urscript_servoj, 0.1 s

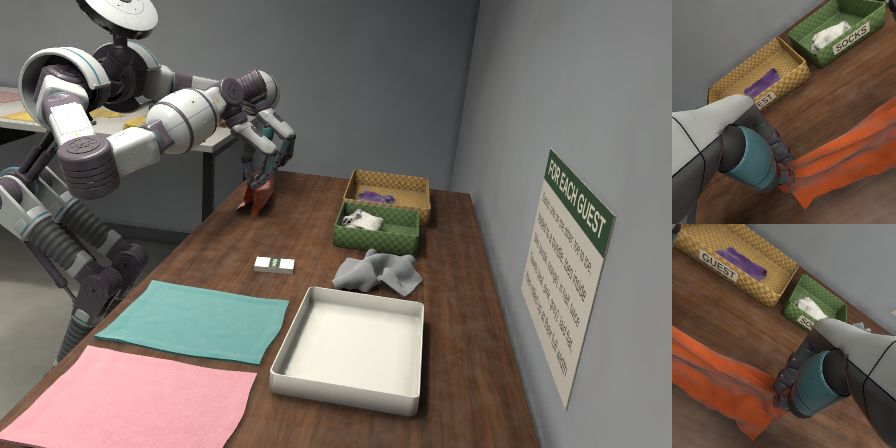R joints 104 55 -59 128 59 -95 64, 660 -186 904, -10 0 -100, 100 -1 -10, 0, tips 21 45 154, 30 62 155, 6 60 154. L joints 113 38 -71 124 56 -100 77, 662 36 904, -9 0 -100, -100 0 9, 0, tips 22 -46 155, 30 -65 156, 6 -63 155. Torso joints 291. Base. Camera 1087 -1868 1402, -10 94 -33, 99 14 9
servoj([1.8177, 0.9641, -1.0346, 2.2304, 1.0243, -1.6536, 1.1086]) # right
rq_move(255) # right
set_thumb([0.021, 0.045, 0.154]) # right
set_index([0.030, 0.062, 0.155]) # right
set_middle([0.006, 0.060, 0.154]) # right
servoj([1.9710, 0.6624, -1.2308, 2.1654, 0.9770, -1.7379, 1.3438]) # left
rq_move(255) # left
set_thumb([0.022, -0.046, 0.155]) # left
set_index([0.030, -0.065, 0.156]) # left
set_middle([0.006, -0.063, 0.155]) # left
set_torso([0.291])
set_base([0.000, 0.000, 0.0000])

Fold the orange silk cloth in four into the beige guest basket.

servoj([1.8138, 0.9460, -1.0422, 2.1866, 1.0279, -1.6482, 1.0849]) # right
set_thumb([0.023, 0.064, 0.148]) # right
set_index([0.029, 0.050, 0.150]) # right
set_middle([0.007, 0.056, 0.152]) # right
servoj([1.9778, 0.6560, -1.2463, 2.1157, 0.9992, -1.7142, 1.3192]) # left
set_thumb([0.023, -0.065, 0.148]) # left
set_index([0.029, -0.052, 0.151]) # left
set_middle([0.006, -0.057, 0.152]) # left
